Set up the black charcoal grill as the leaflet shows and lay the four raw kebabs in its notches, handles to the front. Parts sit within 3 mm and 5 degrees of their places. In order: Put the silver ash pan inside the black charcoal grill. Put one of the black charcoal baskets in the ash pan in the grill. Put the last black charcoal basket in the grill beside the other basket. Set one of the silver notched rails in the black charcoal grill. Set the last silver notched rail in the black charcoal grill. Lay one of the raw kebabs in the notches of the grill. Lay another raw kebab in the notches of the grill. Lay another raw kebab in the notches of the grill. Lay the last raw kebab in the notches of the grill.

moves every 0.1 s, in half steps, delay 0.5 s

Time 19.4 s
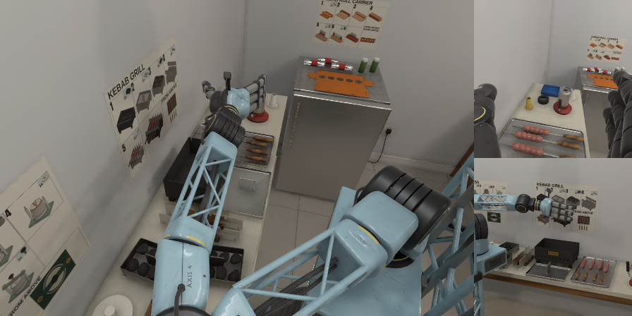C542 R504613459507506600600495493152t500408676i530590678m500590678r470590678e492617275

hold
B495500500
B483500500
B467500501
B453500501
B444500501
B442500501
B446500501
B456500501
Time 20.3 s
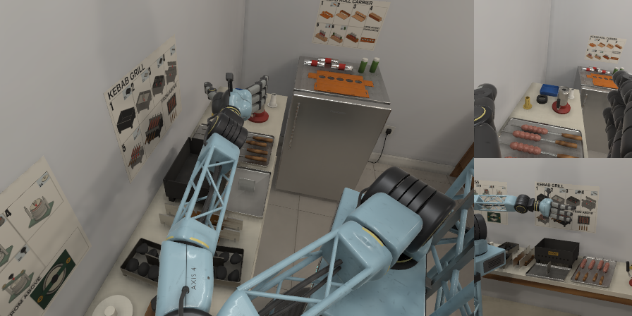C542 R510613457507506600600495493152t500408676i530590678m500590678r470590678e498616272

B471500500
hold
R496502503
hold
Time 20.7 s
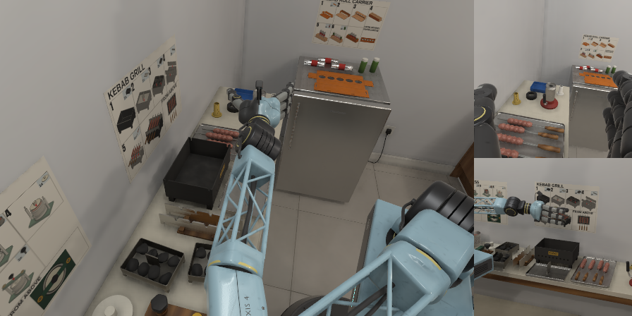C542 R530613447507506600600496493152t500408676i530590678m500590678r470590678e518617262

hold
hold
hold
Rt500502500i500498500m500498500r500498500
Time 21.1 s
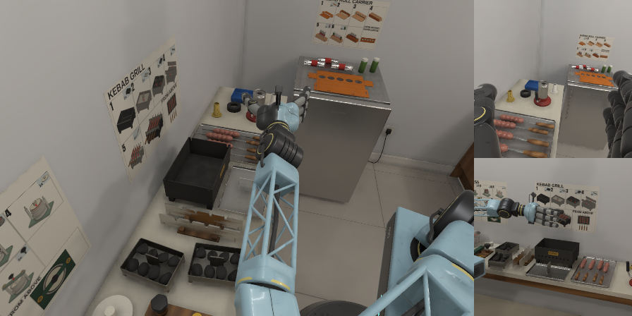C542 R536613444507506600600495494152t500408676i530590678m500590678r470590678e524617259

Rt500506500i500494500m500494500r500494500
R500502500t500509500i500491500m500491500r500491500
Rt500510500i500490500m500490500r500490500
Rt500510499i500490499m500490499r500490499
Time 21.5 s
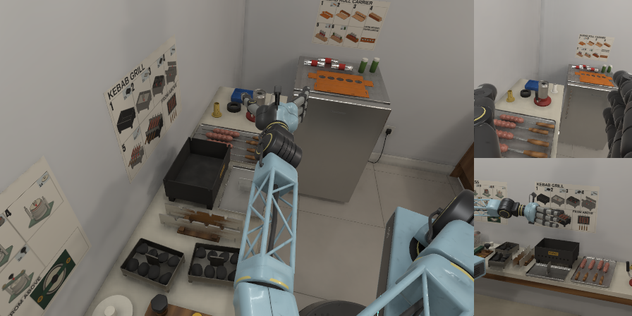C542 R536613443507506600600495494152t500408676i530590678m500590678r470590678e524617259

Rt500508499i500490499m500490499r500490499
Rt500507500i500490500m500490500r500490500
Rt500506500i500490500m500490500r500490500
Rt500507500i500489500m500489500r500489500
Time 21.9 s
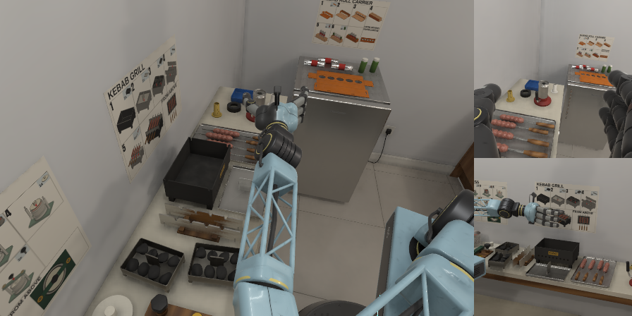C542 R536613443507506600600495493140t500417677i530580679m500580679r470580679e524617259

Rt500508500i500489500m500489500r500489500
Rt500508499i500489500m500489500r500489500
Rt500509499i500489500m500489500r500489500
Rt500509500i500488500m500488500r500488500
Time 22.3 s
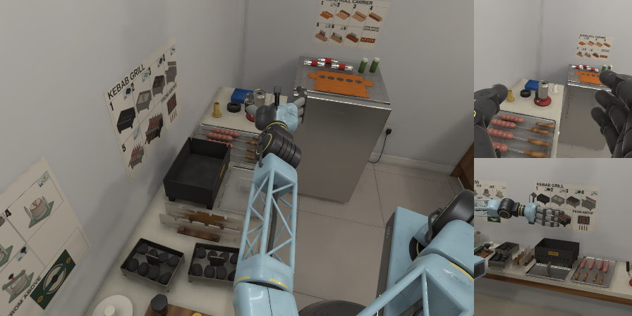C542 R536613443507506600600495493119t500426676i530568678m500568678r470568678e524617259

Rt500509500i500488500m500488500r500488500
Rt500510500i500488500m500488500r500488500
Rt500510500i500489500m500489500r500489500
Rt500510500i500489500m500489500r500489500
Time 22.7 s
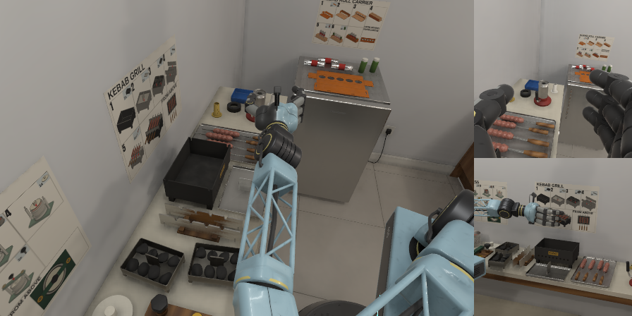C542 R536613443507506600600495493096t500435676i530554678m500554678r470554678e524617259

Rt500510500i500488500m500488500r500488500
Rt500511500i500488500m500488500r500488500
Rt500512500i500488500m500488500r500488500
Rt500512500i500495500m500495500r500495500
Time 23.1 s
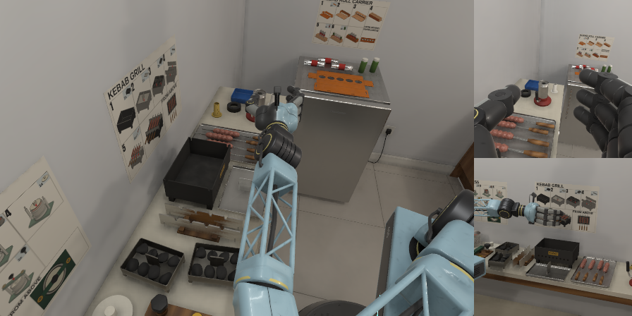C542 R536613443507506600600495493072t500445676i530540678m500540678r470540678e524617259

Rt500512500i500495500m500495500r500495500
Rt500512500
Rt500512500i500498500m500498500r500498500
Rt500504499i500497499m500497499r500497499
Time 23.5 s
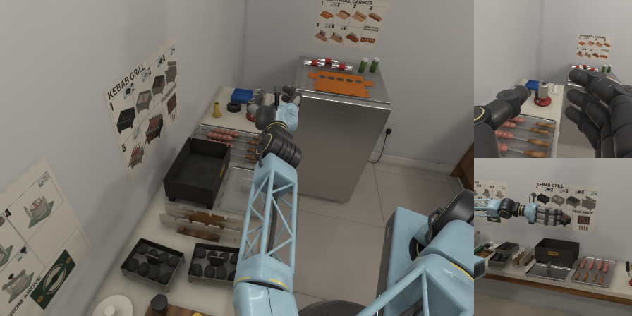C542 R536613443507506600600495493046t500457676i530526678m500526678r470526678e524617259

Rt500501500i500499500m500499500r500499500
Rt500502500i500501500m500501500r500501500
Rt500504499i500499500m500499500r500499500
Rt500511497i500495499m500495499r500495499
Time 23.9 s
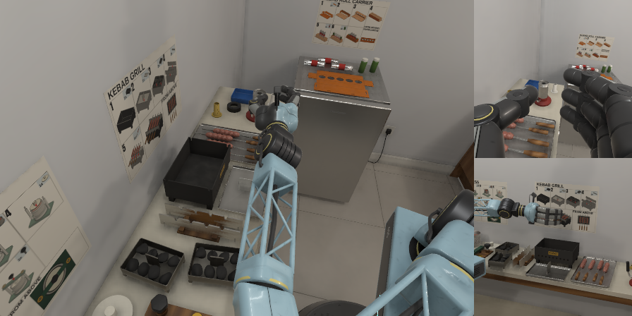C542 R536613443507506600600495493028t500471676i530522678m500522678r470522678e524617259

Rt500501500i500501500m500501500r500501500
Rt500500501
Ri500503501m500503501r500503501
hold
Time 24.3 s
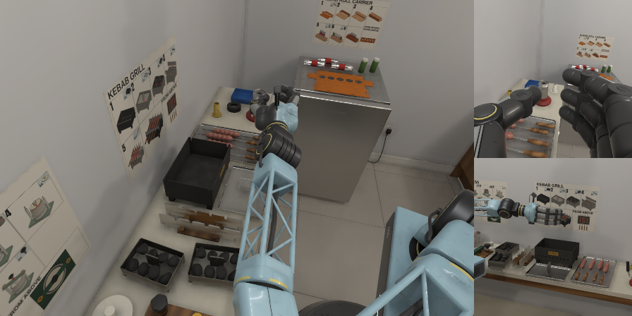C542 R536613443507506600600495493024t500474676i530521678m500521678r470521678e524617259

hold
hold
hold
hold
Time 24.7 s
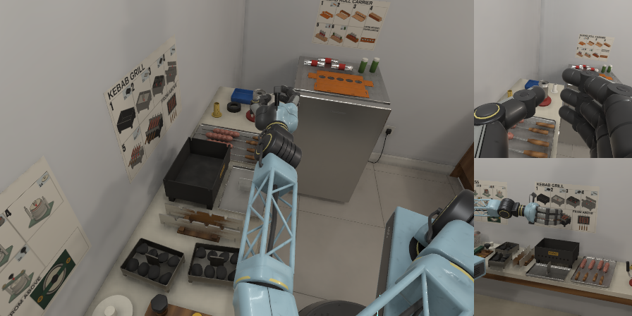C542 R536613443507506600600495493022t500476676i530521678m500521678r470521678e524617259

R503502504499500502500
R504504505500502504500
R505506507499502506500
R507508508498504508500
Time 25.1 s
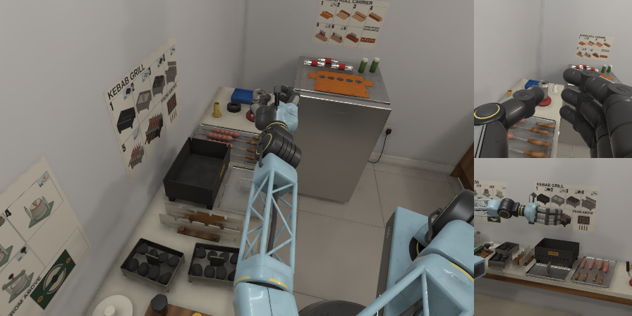C542 R536613443507506600600495493022t500476676i530522678m500522678r470522678e524617259

R508510511499504511500
R511512513497504514500
R513514514496506516500
R514516516497506519500
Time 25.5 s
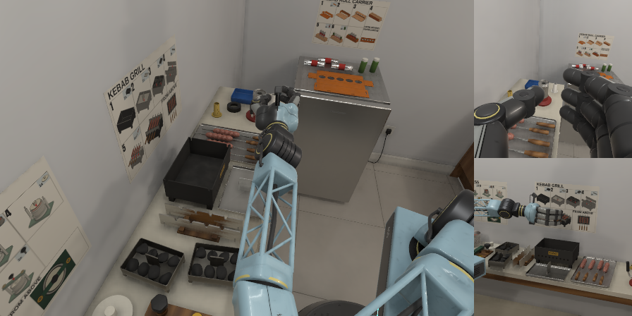C542 R537614444507507600600498493022t500476676i530522678m500522678r470522678e524616259

R516518517497508519500
R516520517498508521500
R517520518497510523500
R519524519496510525500
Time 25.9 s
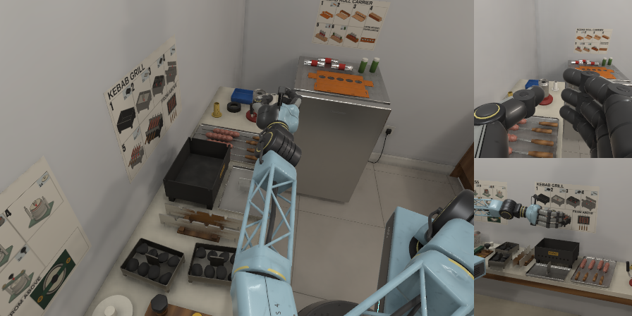C542 R539616447510509599599507489022t500476676i530522678m500522678r470522678e522612262

R520526522497512528500
R523528521496512529500
R523528521497514530500
R525530520497514532500
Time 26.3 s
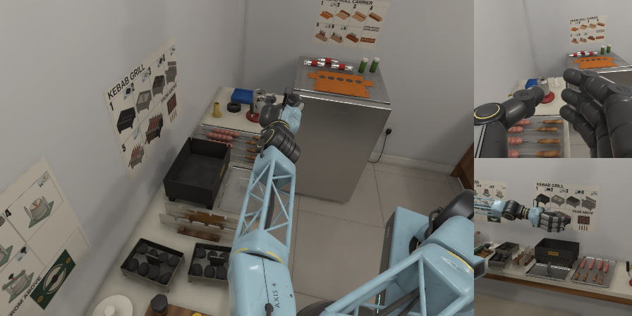C542 R542620450514512598596521484022t500476676i530522678m500522678r470522678e520606266

R525532520497516535500
R526534519496518537500
R527536517498520538500
R527536517498520538500
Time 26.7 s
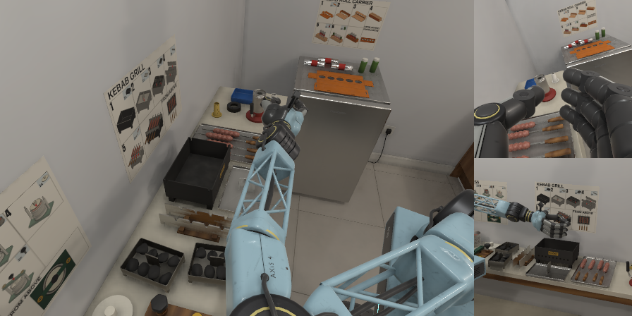C542 R546626454519518597589539475022t500476676i530522678m500522678r470522678e517598273

R526538516499522540500
R527536512498524542500
R527538510498524542500e505428555
R525538509498526542500
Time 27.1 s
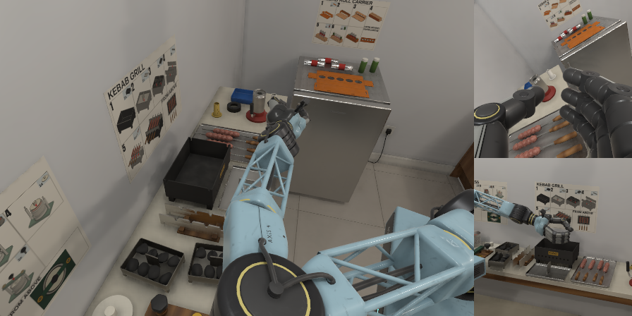C542 R552633458525525594572559465022t500476676i530522678m500522678r470522678e516589281

R523538508500528543500
R522538505501530546500
R521536502501530546500
R520536501501532546500e519430562
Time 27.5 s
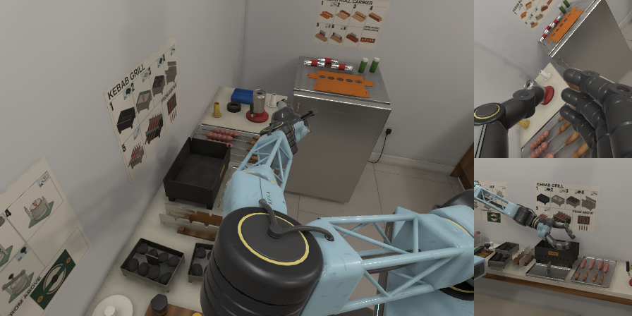C542 R558641461531533589546577456022t500476676i530522678m500522678r470522678e515578291

R518536500502534544500e524426565
R515534497502534544500e527428564
R513530493501536546500
R509528491501538546500
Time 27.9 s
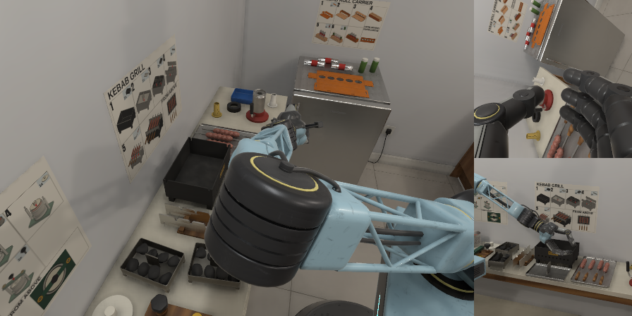C542 R562649461537542583511586451022t500476676i530522678m500522678r470522678e516566302

R505526491502538544500
R501524489502540544500e542436558
R500520487502540544500e548432559
R499518488502542544500e552432559
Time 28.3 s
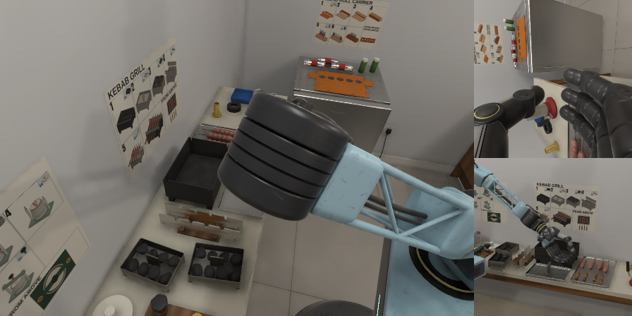C542 R566656461540553575473585455022t500476676i530522678m500522678r470522678e521553314

R494516486502542544500e552436555
R491512484503544542500e555438554
R489508483501544541500e557440551
R487504482501544541500e561444548
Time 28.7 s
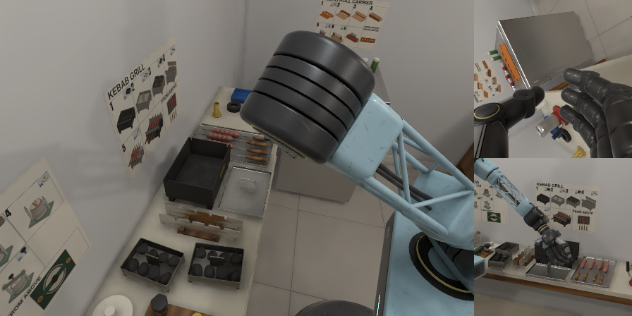C542 R566661458542564565438572469022t500476676i530522678m500522678r470522678e528542325

R483500482499544540500e562446544
R483496482500544538500e564450541
R480494483498546538500e565452539
R478490482498546538500e565454535
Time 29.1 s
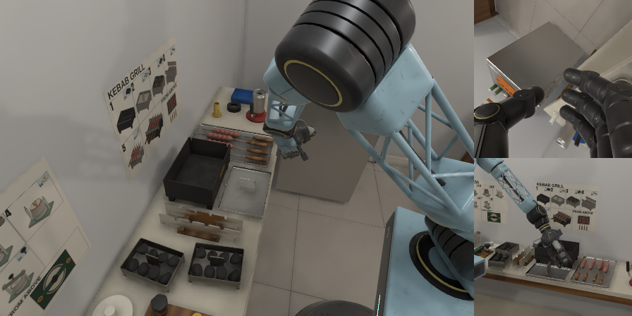C542 R565665455539574554414550494022t500476676i530522678m500522678r470522678e538530335

R476484481497544535500e565456530
R474482481497544535500e565458528
R474478481496544534500e566462526
R473476483497542532500e566464521
